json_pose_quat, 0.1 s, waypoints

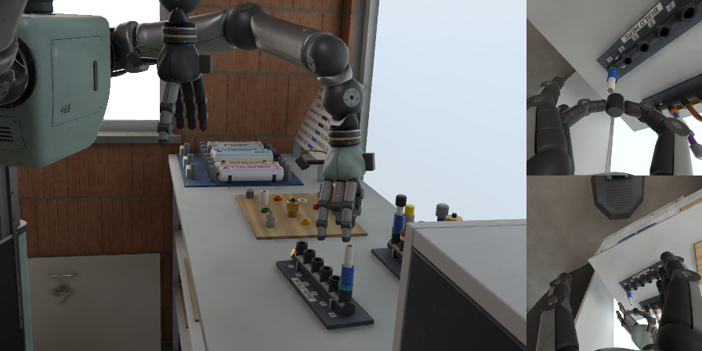R 361 -68 360, 0 0 -100, 0 100 0, 126, tips 0 -75 145, 23 74 147, 0 74 147, -23 74 147. L 668 5 192, 13 -9 -99, 27 96 -6, 19, tips 0 20 129, 23 -78 145, 0 -16 130, -23 -78 145. Base. Camera 711 -1074 573, -18 95 -27, 98 20 4
{"right": {"position": [0.361, -0.068, 0.360], "rotation": [0.001, 0.000, -1.000, 0.001], "gripper": 0.126, "thumb": [0.000, -0.075, 0.145], "index": [0.023, 0.074, 0.147], "middle": [0.000, 0.074, 0.147], "ring": [-0.023, 0.074, 0.147]}, "left": {"position": [0.668, 0.005, 0.192], "rotation": [0.069, 0.134, 0.988, -0.038], "gripper": 0.019, "thumb": [0.000, 0.020, 0.129], "index": [0.023, -0.078, 0.145], "middle": [0.000, -0.016, 0.130], "ring": [-0.023, -0.078, 0.145]}, "base": [0.000, 0.000, 0.000]}

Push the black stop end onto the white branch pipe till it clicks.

{"right": {"position": [0.361, -0.067, 0.360]}, "left": {"position": [0.674, -0.010, 0.188], "rotation": [0.072, 0.136, 0.987, -0.038], "gripper": 0.005, "thumb": [0.000, 0.014, 0.126], "middle": [0.000, -0.006, 0.125]}}
